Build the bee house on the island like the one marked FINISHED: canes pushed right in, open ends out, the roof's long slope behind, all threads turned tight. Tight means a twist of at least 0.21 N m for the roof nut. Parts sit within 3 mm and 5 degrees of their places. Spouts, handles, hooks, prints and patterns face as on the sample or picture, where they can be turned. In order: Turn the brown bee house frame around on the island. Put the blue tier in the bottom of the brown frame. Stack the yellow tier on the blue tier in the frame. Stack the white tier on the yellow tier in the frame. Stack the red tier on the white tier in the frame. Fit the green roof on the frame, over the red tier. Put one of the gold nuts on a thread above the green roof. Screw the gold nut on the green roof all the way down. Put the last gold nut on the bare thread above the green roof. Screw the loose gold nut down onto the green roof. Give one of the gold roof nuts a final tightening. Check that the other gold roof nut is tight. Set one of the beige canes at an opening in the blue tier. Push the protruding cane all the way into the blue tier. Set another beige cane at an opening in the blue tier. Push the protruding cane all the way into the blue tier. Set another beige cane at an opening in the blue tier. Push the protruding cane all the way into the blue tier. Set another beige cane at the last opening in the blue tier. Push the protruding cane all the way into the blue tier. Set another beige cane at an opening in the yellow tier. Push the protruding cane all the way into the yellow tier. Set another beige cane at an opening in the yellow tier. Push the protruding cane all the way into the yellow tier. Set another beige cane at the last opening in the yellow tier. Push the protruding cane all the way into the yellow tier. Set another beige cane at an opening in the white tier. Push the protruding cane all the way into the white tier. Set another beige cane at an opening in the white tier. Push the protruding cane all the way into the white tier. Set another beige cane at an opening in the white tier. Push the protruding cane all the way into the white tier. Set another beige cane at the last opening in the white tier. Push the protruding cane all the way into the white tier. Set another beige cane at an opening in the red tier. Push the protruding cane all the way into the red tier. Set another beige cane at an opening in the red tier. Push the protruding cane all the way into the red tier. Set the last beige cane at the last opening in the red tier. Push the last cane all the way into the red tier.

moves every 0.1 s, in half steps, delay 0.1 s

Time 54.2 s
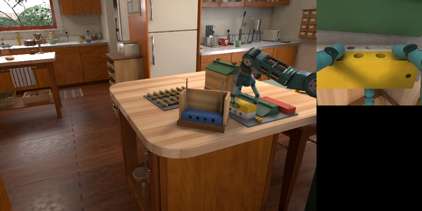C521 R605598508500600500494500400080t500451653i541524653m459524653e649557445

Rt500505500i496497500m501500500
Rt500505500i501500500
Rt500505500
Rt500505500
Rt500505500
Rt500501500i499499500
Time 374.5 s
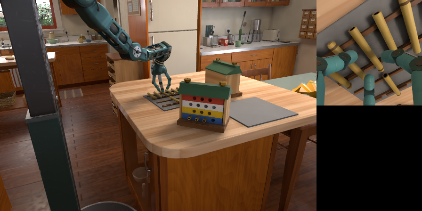C521 R510602582518598488582478446043t500471653i526515652m474515653e471535529

R504532500
R502520500t500505500i496498500m505497500
R500510500t500503499i497498499m504498499
Rt500509496i489494495m511493495
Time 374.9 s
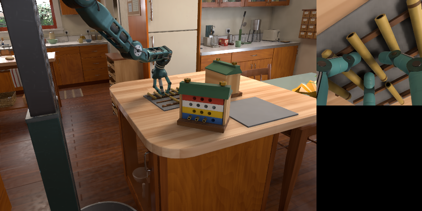C521 R510607582518598488582478446031t500477653i521512652m479512652e472534530

Rt500501500i499499500m502499500
R500500500t500498501m499501501
Ri504502503
Rt500502501i499500502m501499501
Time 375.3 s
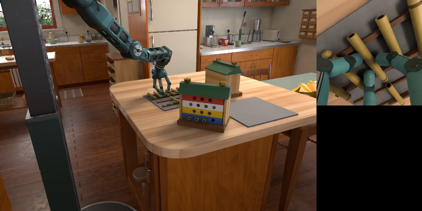C521 R510607582518598488582478446028t500478652i519511652m482511652e472534530

R498500500t500508500i493496500m503498500
Rt500505500i491495500m504498500
Rt500506500i495497500m504498500
Rt500500499i500500499m504498500
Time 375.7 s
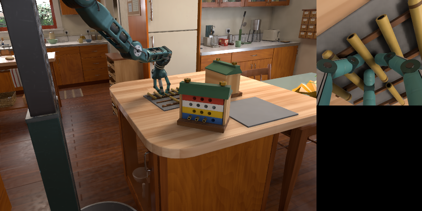C521 R510607582518598488582478446020t500483653i516509654m485509652e472534530

R498500498m504498500
Rt500504499i493496497m502499499
Rt500509497i486492494m508495495
Rt500514494i480489490m513492491
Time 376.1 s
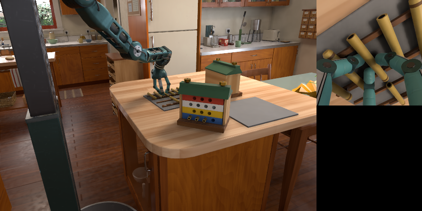C521 R510607582518598488582478446016t500484653i516509653m487507652e472534530

Rt500514493i479488489m514492491
hold
Rt500509495m510494494
hold
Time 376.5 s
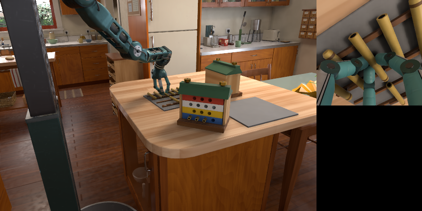C521 R510607582518598488582478446009t500490650i517510654m492505649e472534530

hold
R500500498
hold
hold
hold
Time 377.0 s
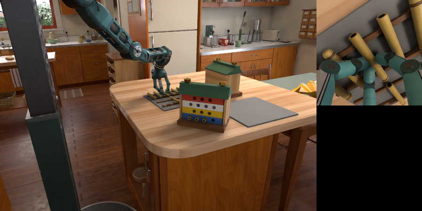C521 R510607581518598488582478446009t500491650i517510654m492505649e472534530

hold
hold
R500496500
R500492500
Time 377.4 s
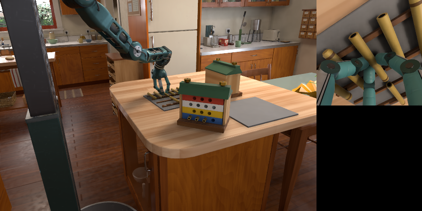C521 R510606581518598488582478446009t500491650i517510654m492504649e472534530

R500488500
R500484500
R500480500
R500476496
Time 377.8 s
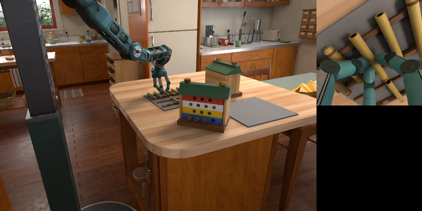C521 R510604581518598488582478446009t500491650i517510654m492504649e471535529

R496470484504494498500
R492466464508488494500
R489476436510478486500
R483490414514468480500
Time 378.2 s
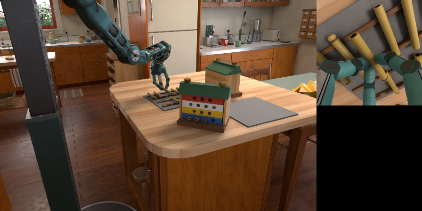C521 R509597576522597494584478451009t500491650i517510654m492504649e465544520

R479504394514462476500
R477512378514456472500
R479518372510454468500
R485520370504454466500
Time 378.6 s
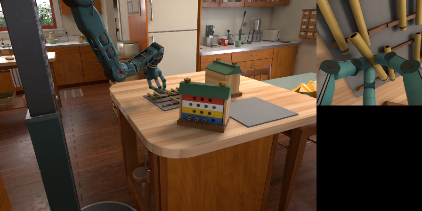C521 R505598553539591514590465474009t500491650i517510654m492504649e448557496

R495518370498452468500
R503516370492450470500
R507512370486450472500
R511508370480450474500
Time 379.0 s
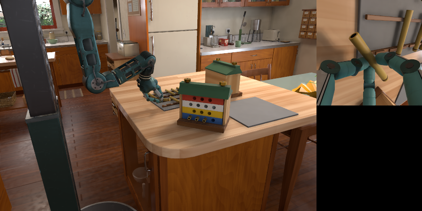C521 R505601525551581530583445507009t500491650i517510654m492504649e430560483

R511504372476450480500
R509502372472450486500
R511500370468450492500
R517498372466452496500
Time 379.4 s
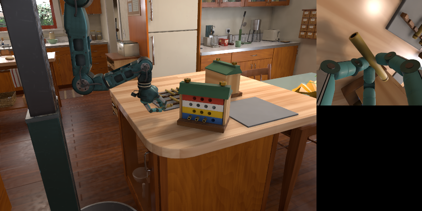C521 R506601498549579536565439545009t500491650i517510654m492504649e426559484

R533498376466454500500
R551500381468454504500
R571502391470458506500
R585502401472460506500
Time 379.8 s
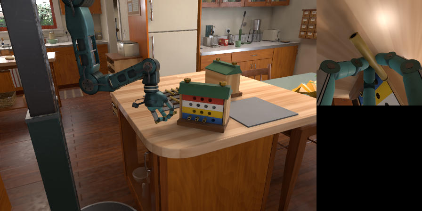C521 R514601472537587533544453577009t500491650i517510654m492504649e442559481

R599502413474462506500
R609504425476460508500
R613502445476458510500
R612500467476454510500
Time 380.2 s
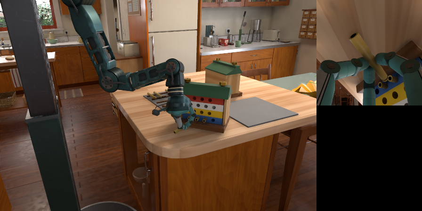C521 R535602454523594526520469593009t500491650i517510654m492504649e466552474

R600498495480456510500
R580496519486462508500
R552496525492476504500
R526498520496490500500
